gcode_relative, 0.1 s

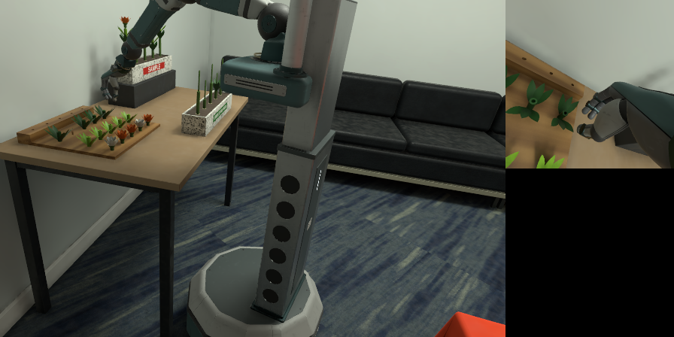R 772 -36 861, 0 0 -100, 100 -7 0, 21, tips 15 29 124, 24 64 126, 6 65 126. Base. Camera -341 1052 1281, 34 -84 -43, -90 -42 11

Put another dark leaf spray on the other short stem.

G91 G1 X3.0 Y6.5 Z-5.9 A0.0 B0.0 C0.4 S21.0
